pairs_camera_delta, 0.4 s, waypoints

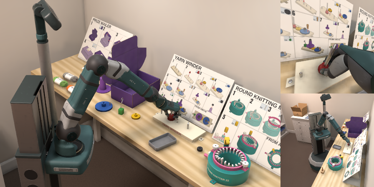R 169 115 2237, 0 58 81, 100 1 -1, 18, tips 16 28 124, 22 62 126, 4 60 125. Base. Camera 1313, 0 -85 -52

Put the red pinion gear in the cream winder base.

position x=+0 y=+0 z=+0 grip=+5 thumb thumb_x=+0 thumb_y=-4 thumb_z=+0 index index_x=+0 index_y=+3 index_z=+0 middle middle_x=+0 middle_y=+4 middle_z=+0 | base forward=+0 left=+0 turn_left=+0.0
